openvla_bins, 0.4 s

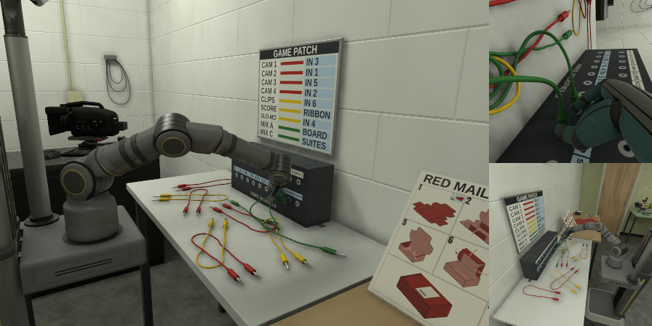R 133 125 1123, 51 69 51, -52 -22 83, 4, tips 14 31 103, 13 57 105, 6 37 53. Base. Camera 459, 1 -97 -24

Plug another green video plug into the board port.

128 128 128 128 128 128 50 127 116 130 128 131 128 128 128 132 128 128 128
